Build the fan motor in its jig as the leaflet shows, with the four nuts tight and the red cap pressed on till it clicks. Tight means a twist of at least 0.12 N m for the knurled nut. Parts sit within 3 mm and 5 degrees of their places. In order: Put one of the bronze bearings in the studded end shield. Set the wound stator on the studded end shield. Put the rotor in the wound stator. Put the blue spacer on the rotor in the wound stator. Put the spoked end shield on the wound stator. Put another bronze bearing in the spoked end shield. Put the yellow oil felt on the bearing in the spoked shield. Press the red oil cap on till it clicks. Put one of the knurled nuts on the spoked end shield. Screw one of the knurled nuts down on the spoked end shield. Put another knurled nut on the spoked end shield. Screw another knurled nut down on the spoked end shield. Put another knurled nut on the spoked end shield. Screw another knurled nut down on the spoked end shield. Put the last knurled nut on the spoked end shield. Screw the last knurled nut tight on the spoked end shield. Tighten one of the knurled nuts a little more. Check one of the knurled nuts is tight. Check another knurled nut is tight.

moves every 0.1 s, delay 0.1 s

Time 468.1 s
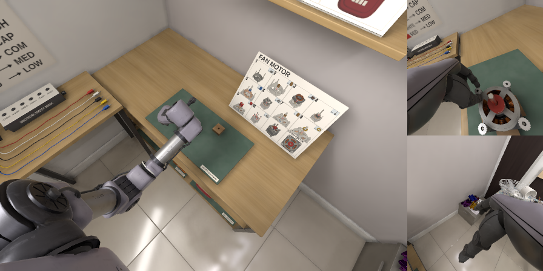C563 R609646216511594532594500465096t515488623i526605624m505606625r484606622l460602603e531653168 L469682361518598509572493431003t515466624i522439625m505457573r489460565l473462559e430650272 E543563

L499499504500555500500m500500497r500500497
L499499503500554499500i499513495m500500497r500500497l500500498
L500499503500554499500m500500497l500500498
L501499503500554499500m500500497r500500497l500500498
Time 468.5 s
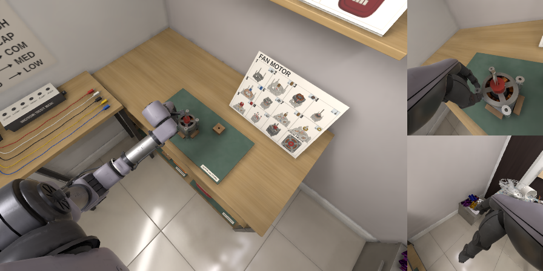C563 R609646216511594532594500465096t515488623i526605624m505606625r484606622l460602603e532653168 L469683362518598492499492400001t514464623i522440624m505457569r489460561l473462556e405640279 E543563

L502499503500553499500m500500497r500499497l500499498
L502499503500549498500
L502499502500531498500t504486495m500500497r500499498l500499498
hold
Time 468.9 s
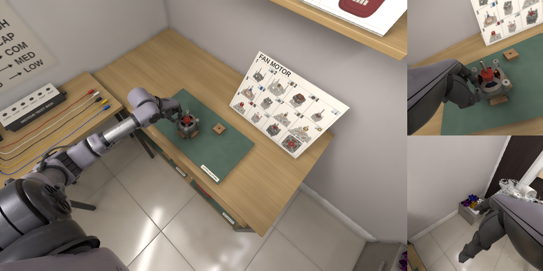C563 R609646216512594532594500465096t515488623i526605624m505606625r484606622l460602603e531653168 L469682363509598482432493427000t514463623i521442624m505456566r488459558l473461553e397629291 E543563

hold
Lt503491498i499507498m500499499r500499499l500499498
Lt503495499i500504499l500499499
L501499500500501500500t501498499i500502499
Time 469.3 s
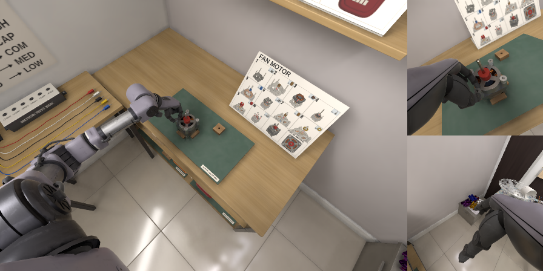C563 R609646216512594532594500465096t515488623i526605624m505606625r484606622l460602603e531653168 L469682363509598481429493430002t514465624i522441624m505456563r488458557l472460551e397629291 E543563

L501500500t500499499i500501499m500501501r500501501l500501501
Lt500499499i500500499
L500500500500496500500t500499500
L499500499499477500500t501499500i500499500
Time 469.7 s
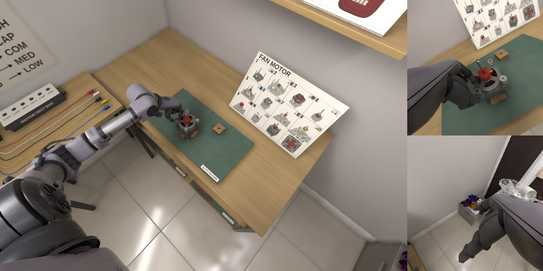C563 R609646216512594532594500465096t515488623i526605624m505606625r484606622l460602603e531653168 L469682363509598481429493430004t513467624i522440624m505457564r488459557l473461552e397629291 E543563

L498500498499457500500t501500499
L498501496500447500500t501499499
L499501496501446500500
L500501497501446501500
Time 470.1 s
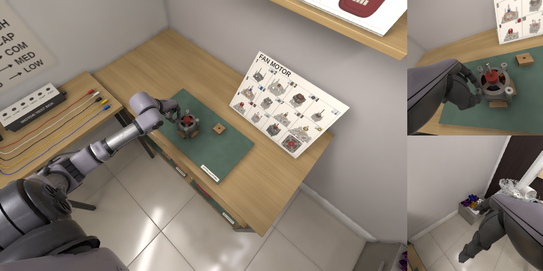C563 R609646216512594532594500465096t515488623i526605624m505606625r484606622l460602603e531653168 L468682362519598489485492401004t514467623i522438624m505457564r488459557l473461552e405640278 E543563

L500500497500446501500
L501500496500445501500
L502501496500446501500
L503501497500446501500
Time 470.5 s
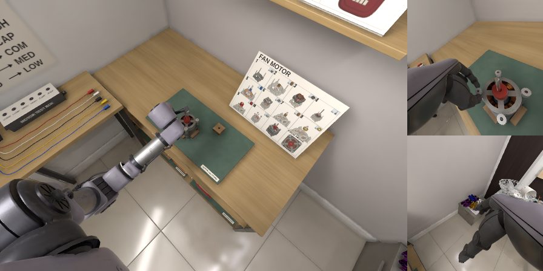C563 R609646216512594532594500465096t515488623i526605624m505606625r484606622l460602603e531653168 L468682362521598505554492416004t514467623i522438624m505457564r488459557l473461552e424649272 E543563

L502500498499449501500t501502501i500495501m500500510r500501509l500501507
L502500498499469501500t501503501i500496501
L500500499t502496499i500503499m500499507r500500506
L498501499500499501500t502489497i499512497m500499498r500499498l500500499
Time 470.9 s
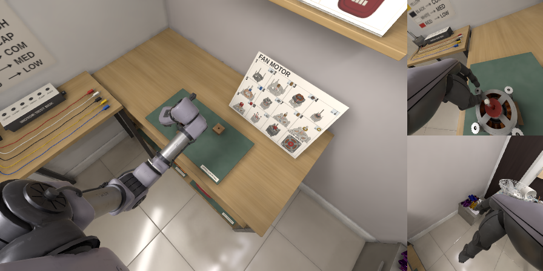C563 R609646216512594532594500465096t515488623i526605624m505606625r484606622l460602603e531653168 L469682361514598516594492468008t514468624i522435625m505457573r489460565l473462558e444649276 E543563

L499500500500505501500t500501501i500498501m500500501r500500501l500500501
L499500502500523500500t500502501i500495502
L498500503500543500500t501496499i500502499m500500501r500500501l500500501
L496500502500552500500t501487496i499513496m500500497r500500497l500500497
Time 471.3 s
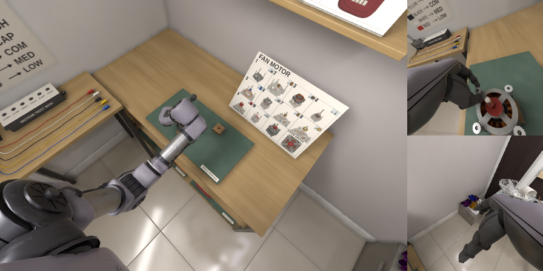C563 R609646216512594532594500465096t515488623i526605624m505606625r484606622l460602603e531653168 L469682361517598513584492447006t515468624i522436625m505457574r489460566l473462559e436650273 E543563

L498500502500554500500t502484495i499516495l500500497
L499499503500554500500t501485495i499512496m500500497r500500497
L500499503500555499500i499512495m500500497r500500497l500500498
L500499503500554499500m500500497l500500498
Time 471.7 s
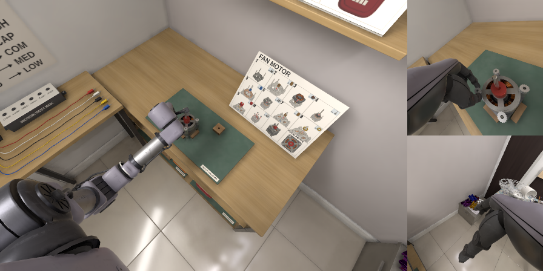C563 R609646216511594532594500465096t515488623i526605624m505606625r484606622l460602603e532653168 L469683362520598496519492402001t514464623i522440624m505457570r489460562l473462556e410644276 E543563

L501499503500553499500t503486495i499513495m500500497r500500497l500500498
L502499503500553499500m500500497r500499497l500499498
L502499503500550499500
L502499502500532498500m500500497r500499498l500499498
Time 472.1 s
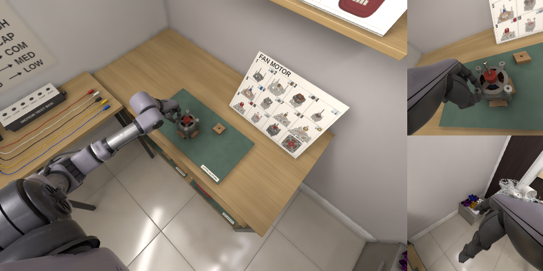C563 R609646216511594532594500465096t515488623i526605624m505606625r484606622l460602603e532653168 L469683363511598483443492418001t514464623i522440624m505457566r488459558l473462554e397630289 E543563

L501499501500511498500
L501499500
Lt504485495i499512496m500499499r500499499l500499499
hold
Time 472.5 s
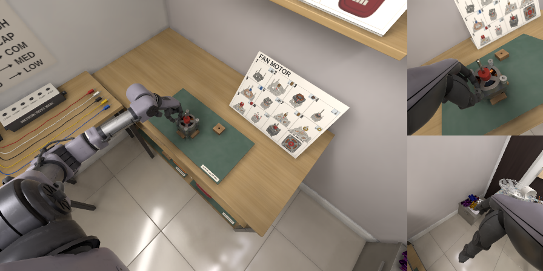C563 R609646216512594532594500465096t515488623i526605624m505606625r484606622l460602603e531653168 L469682363509598481429493430001t514465623i522441624m505457564r488459557l473461552e397629291 E543563

hold
L501499500500501500500t502492498i499506498
Lt499500500i500500499m500501500r500501500l500501500
Lt500501500i500499500
L500500500500496500500
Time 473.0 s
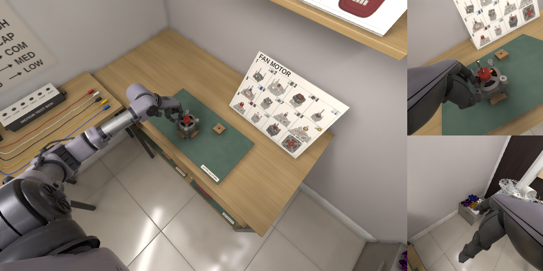C563 R609646216512594532594500465096t515488623i526605624m505606625r484606622l460602603e531653168 L469682363509598481429493430003t514466624i522440624m505456563r488458556l472460551e397629291 E543563

L499501499500477500500t501500499i500499500
L498501498499457500500
L498501496499448500500
L499501496500445501500
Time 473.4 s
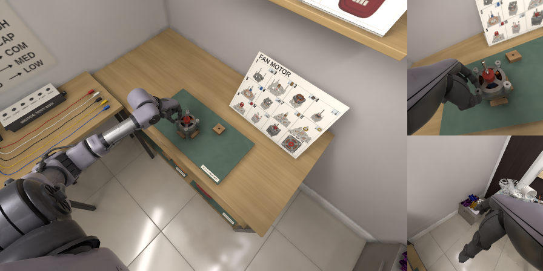C563 R609646216512594532594500465096t515488623i526605624m505606625r484606622l460602603e531653168 L469682363516598486465492407005t514467623i522438624m505456563r488459556l473461551e400636282 E543563

L499500497501445501500
L500500497501446501500
L500501496500446501500
L502501496500445501500
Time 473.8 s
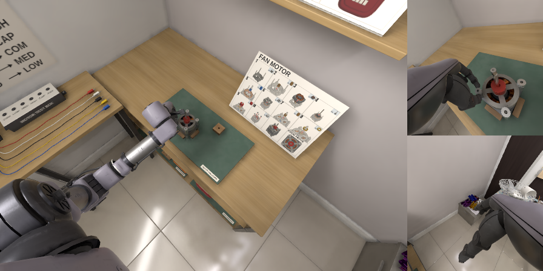C563 R609646216512594532594500465096t515488623i526605624m505606625r484606622l460602603e531653168 L468682362522598502544492410005t514467623i522438624m505457563r488459556l473461551e424649272 E543563

L503501497500445501500t500500501
L503500498499450501500t501502501i500498501m500500511r500501510l500501508
L501500498499469501500t501499501i500496501
Lt502496499i500503499m500499508r500501507l500501506
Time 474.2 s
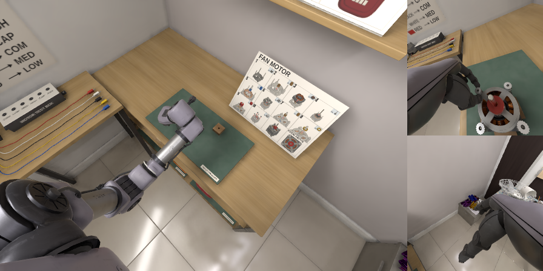C563 R609646216512594532594500465096t515488623i526605624m505606625r484606622l460602603e531653168 L469682361516598516591492459005t514468624i522438625m505457565r488459558l473462553e442650275 E543563

Lt501489497i499511497m500499499r500500499l500500499
L499500500500505501500t502485495i499516495m500500497r500500497
L499500502500524501500m500500497r500500497
L498500502500543500500t502486495i499513495m500500497r500500497l500500498
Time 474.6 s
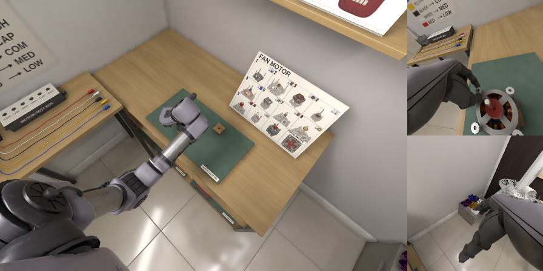C563 R609646216512594532594500465096t515488623i526605624m505606625r484606622l460602603e531653168 L469682361514598515592493461001t514465623i522440624m505456571r489460563l473462557e441650274 E543563

L497500503500552500500m500500497r500500497l500500498
L498500504500553500500m500500497l500500498
L500499503500553499500m500500497r500499497l500500498
L500499503500555499500
